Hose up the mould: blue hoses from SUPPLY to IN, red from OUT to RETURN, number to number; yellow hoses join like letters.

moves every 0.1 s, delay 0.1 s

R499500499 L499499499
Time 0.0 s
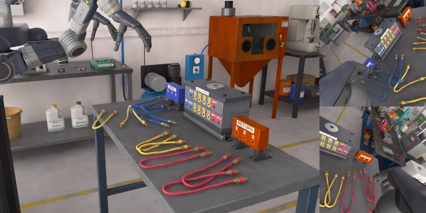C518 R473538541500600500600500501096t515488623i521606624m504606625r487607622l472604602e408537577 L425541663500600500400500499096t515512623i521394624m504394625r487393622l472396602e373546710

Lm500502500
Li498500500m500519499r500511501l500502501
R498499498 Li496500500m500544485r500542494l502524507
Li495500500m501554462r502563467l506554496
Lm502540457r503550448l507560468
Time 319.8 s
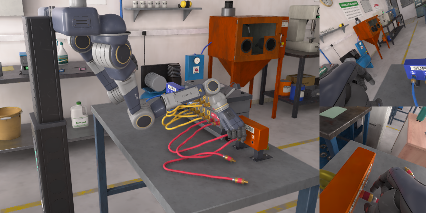C518 R580629545529591528541514410016t515526624i515570625m506544566r490542559l479540553e480602538 L462590701537591520464534413019t515477624i515429626m507456574r490459566l478461559e450600611

R499499499m500500503r500500504l500500503
R498496498m500500502r500500502
R496492496m500500502r500500502l501500502
R492486491500502499500r500500502
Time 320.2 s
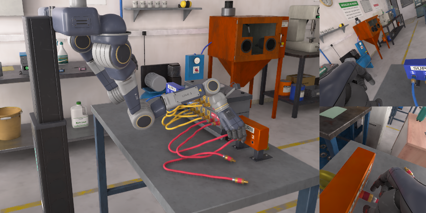C518 R580628545529591528541514410019t515523624i515571626m506543572r490541564l478539557e480602538 L462590701537591520464534413019t515477624i515429626m507456574r490459566l478461559e450600611

R489482483499506498500m500500502l500500502
R485482472498512498500r500499501
R483485462498519496500
R482494454497523495500
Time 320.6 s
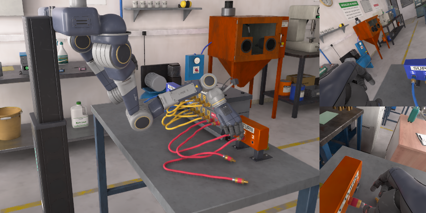C518 R575621537534591523532512406019t515523624i515571626m506543574r490541566l478539559e478603537 L462590701537591520464534413019t515477624i515429626m507456574r490459566l478461559e450600611

R482503450496526495500
R482512450496526496500
R483518452495525496500
R485522458495522497500
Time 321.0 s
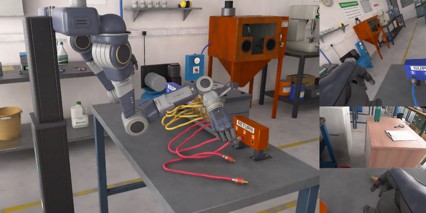C518 R568622516546589503496506400019t515523624i515571626m506543574r490540566l478539560e474606532 L462590701537591520464534413019t515477624i515429626m507456574r490459566l478461559e450600611

R488523465496518498500
R492518476497513498500
R494512485498508499500
R497505493
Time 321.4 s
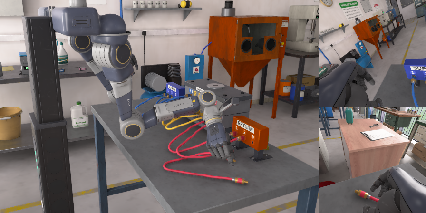C518 R563631500548586485468501405019t515523624i515571626m506543574r490540566l478539560e472608528 L462590701537591520464534413019t515477624i515429626m507456574r490459566l478461559e450600611

R499501498500501500500
hold
hold
R501504496
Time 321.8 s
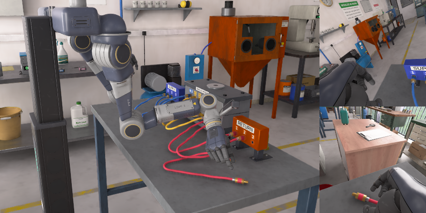C518 R562633498548586482465500406019t515523624i515571626m506543574r490540566l478539560e472608527 L462590701537591520464534413019t515477624i515429626m507456574r490459566l478461559e450600611

R504510492
R506517489
R507521488
R505521490501501500500
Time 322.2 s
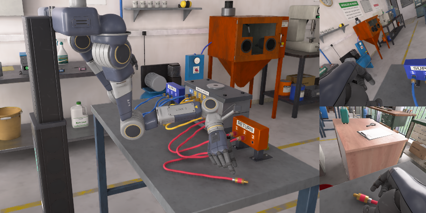C518 R564637495548586482465500406019t515523624i515571626m506543574r490540566l478539560e472608527 L462590701537591520464534413019t515477624i515429626m507456574r490459566l478461559e450600611

R503518494
R501512497500500500500
R499507499
R499503500
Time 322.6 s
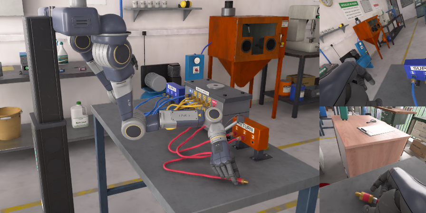C518 R566645492547586483464501407019t515523624i515571626m506543574r490540566l478539560e473608526 L462590701537591520464534413019t515477624i515429626m507456574r490459566l478461559e450600611

hold
R499502500i499500499
hold
Rt499504500i499495500
Ri500496500
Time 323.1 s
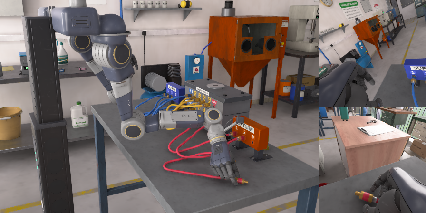C518 R566645492548586482465500406019t516523624i515571625m506543574r490540566l478539560e473608526 L462590701537591520464534413019t515477624i515429626m507456574r490459566l478461559e450600611

Rt499504500i500495500
Rt500504500i500494500
Rt499504500
Rt499504500i500494500
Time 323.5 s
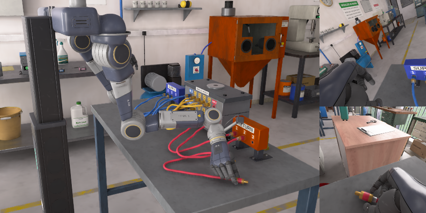C518 R566645492548586482465500406012t516528624i515566626m506543574r490540566l478539560e473608526 L462590701537591520464534413019t515477624i515429626m507456574r490459566l478461559e450600611

Rt499504500i500493500
Rt499504500i500493500
Rt500505500i501493500
Rt500504499i501493498
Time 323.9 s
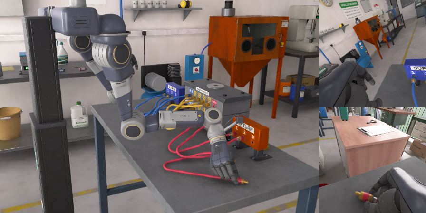C518 R566645492548586482465500407006t515531625i515562627m506543574r490540566l478539560e473608526 L462590701537591520464534413019t515477624i515429626m507456574r490459566l478461559e450600611

Rt501513496i503484494m500500497r500500498l501500498
Rt502522492i504477490r500500497
Rt502525490i504476489m500500497r500500497l501501497
R500497499i503475489m500500497r500500497
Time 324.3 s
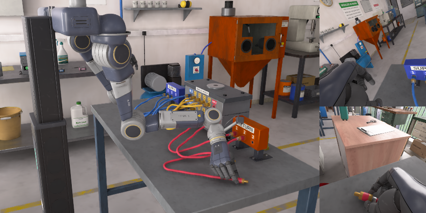C518 R566645492547586482465500406004t516532624i518559626m506543572r490540564l479539558e473608526 L462590701537591520464534413019t515477624i515429626m507456574r490459566l478461559e450600611

R499492498m500500497r500500497l501500498
R497482496t503521492i502478491m500500497r500500497l500500498
R494474492500499500500t503514496i502485495m500500497r500500497l500500498
R490470486500498500500t502512497i501488496m500500497l500500498
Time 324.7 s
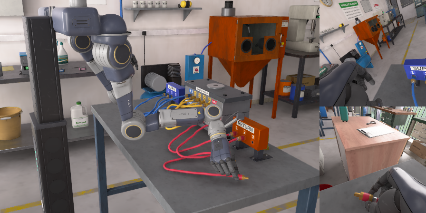C518 R565640491547586483465500406004t515532624i516559626m506543568r490540560l479540555e473608526 L462590701537591520464534413019t515477624i515429626m507456574r490459566l478461559e450600611

R486469480500498500500t503514496i502485495m500500497r500501497l500501498
R483469476500497500500t503518495i502483494m500500497l500501498
R482470474500497500500t503521493i503481493l500501498
R483470474500497500500t502523492i503479492m500501498r499501499
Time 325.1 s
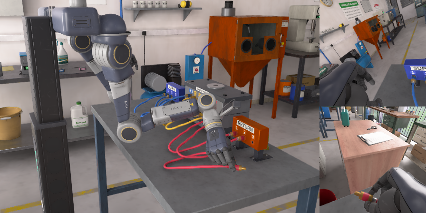C518 R559627482548587485469501405005t516532625i516559626m507544564r491541557l479541552e470609523 L462590701537591520464534413019t515477624i515429626m507456574r490459566l478461559e450600611

R483469474500497500500t503525490i505477490l500501499
R482469474499497499500t503526490i505476489m500501499r499501499
R481470474499497497500r500502499
R481470474498497492500t503525490
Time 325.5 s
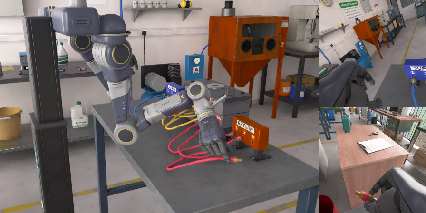C518 R552613471549586487473500404005t516532625i516558626m507545563r490542556l478542551e468610520 L462590701537591520464534413019t515477624i515429626m507456574r490459566l478461559e450600611

R480470474496497487500
R479471474496498485500
R480472474496498485500
R481472475496497485500
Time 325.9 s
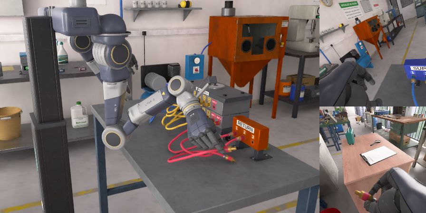C518 R544599460565574485477500403005t517532625i516558626m507545563r490543556l478542551e460612512 L462590701537591520464534413019t515477624i515429626m507456574r490459566l478461559e450600611

R480471475497497485500
R480471474497497484500e467495481
R481472474497497484500e466493483
R480472474497497485500e470492489
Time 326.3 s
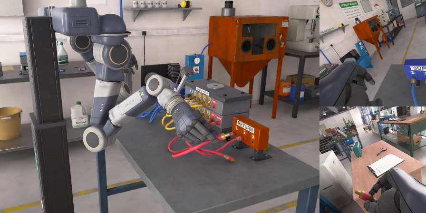C518 R536586448582556485482500402005t517532625i516558626m507545563r490543556l478542551e446611504 L462590701537591520464534413019t515477624i515429626m507456574r490459566l478461559e450600611

R480472473498497485500t500525490e474492495
R481472474498497484500e478492497
R482472474498497484500e480493496
R481472474498497486500e482492491
